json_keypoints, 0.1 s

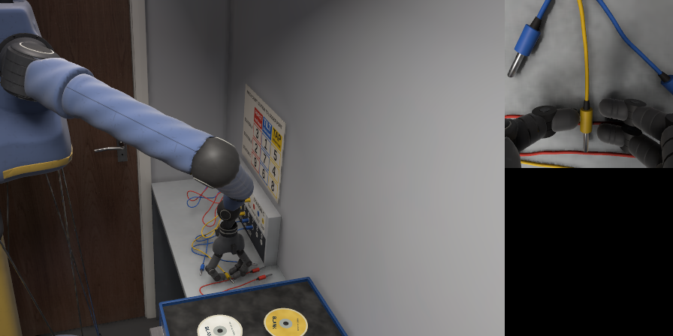R 593 -414 3, 0 -7 -100, 100 -2 0, 20, tips 0 -22 159, 15 20 160, -15 20 159. Base. Camera -64 -1661 1144, 45 77 -45, 88 -48 6
{"arm": {"points": [593.3, -405.4, 123.0, 573.1, -413.2, 3.3, 612.7, -414.0, 3.3], "thumb": [0.0, -22.0, 158.6], "index": [15.2, 20.1, 159.8], "middle": [-15.2, 20.3, 159.2]}, "base": [0.0, 0.0, 0.000]}

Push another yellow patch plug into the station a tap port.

{"arm": {"points": [591.7, -405.8, 120.2, 571.1, -413.5, 0.5, 611.3, -414.3, 0.4], "thumb": [0.0, -21.7, 159.0], "index": [15.2, 20.4, 160.4], "middle": [-15.2, 20.5, 160.3]}, "base": [0.0, -0.1, 0.000]}
